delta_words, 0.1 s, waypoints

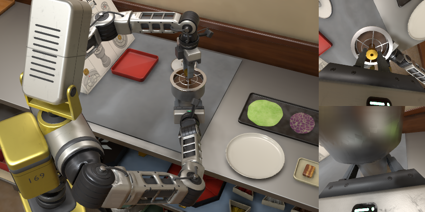R 69 1168 1192, 0 17 98, 100 0 0, 74. L 69 1021 1190, 0 100 0, 32 0 -95, 30. Base. Camera 1250, -2 71 71, 100 3 0

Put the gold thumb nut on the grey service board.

R right 0 cw 1 close 10 L up 2 ccw 22 close 30 B500500500
